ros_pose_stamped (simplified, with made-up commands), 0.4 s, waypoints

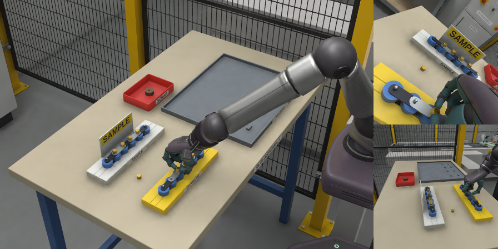R 529 321 46, 0 0 -100, 100 -8 0, 3, tips 18 34 106, 18 58 108, 7 45 64, -10 42 58, -21 41 52. Camera -27 1287 1125, 37 -68 -63, -88 -48 0
pose: {position: {x: 0.5289, y: 0.3210, z: 0.0462}, orientation: {x: -0.735, y: -0.678, z: 0.001, w: 0.001}}
gripper: {position: 0.0026}
thumb: {thumb_x: 0.0181, thumb_y: 0.0337, thumb_z: 0.1059}
index: {index_x: 0.0183, index_y: 0.0580, index_z: 0.1077}
middle: {middle_x: 0.0065, middle_y: 0.0446, middle_z: 0.0642}
ring: {ring_x: -0.0100, ring_y: 0.0423, ring_z: 0.0575}
little: {little_x: -0.0214, little_y: 0.0409, little_z: 0.0524}

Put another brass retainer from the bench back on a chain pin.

pose: {position: {x: 0.5288, y: 0.3215, z: 0.0442}, orientation: {x: -0.735, y: -0.678, z: 0.001, w: 0.001}}
gripper: {position: 0.0016}
thumb: {thumb_x: 0.0185, thumb_y: 0.0337, thumb_z: 0.1060}
index: {index_x: 0.0183, index_y: 0.0570, index_z: 0.1077}
middle: {middle_x: 0.0065, middle_y: 0.0448, middle_z: 0.0649}
ring: {ring_x: -0.0100, ring_y: 0.0425, ring_z: 0.0574}
little: {little_x: -0.0208, little_y: 0.0401, little_z: 0.0532}
